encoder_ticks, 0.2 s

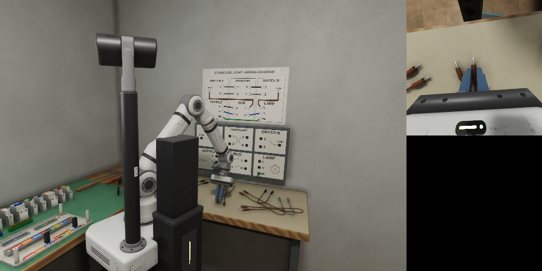R joints 103 33 113 -13 57 163, -68 -386 25, -10 41 -91, 97 24 0, 10. Torso joints 480. Base. Camera -730 605 556, 61 -78 -16, -79 -62 2
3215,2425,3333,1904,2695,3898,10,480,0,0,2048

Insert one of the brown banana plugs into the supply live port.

3213,2405,3308,1913,2711,3826,0,480,0,0,2048
